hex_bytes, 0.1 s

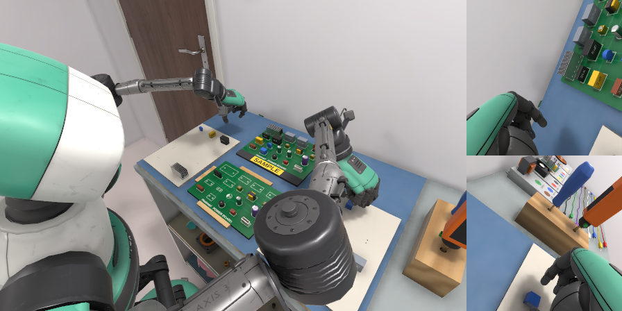R 256 492 380, 0 100 -1, 72 -1 -70, 21, tips 15 21 124, 15 71 125, 7 44 74, -10 40 66, -21 39 59. L -44 452 752, -15 93 34, -90 2 -43, 27, tips 15 -18 125, 15 -76 126, 6 -43 74, -10 -40 66, -21 -39 60. Base. Camera 551, -6 64 76, 100 10 0

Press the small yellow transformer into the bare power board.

800800800800800800C738008008008008008008008008008008008008008008007E779C8187868E466AB77800800800800800800800800800800800800800800800800800800
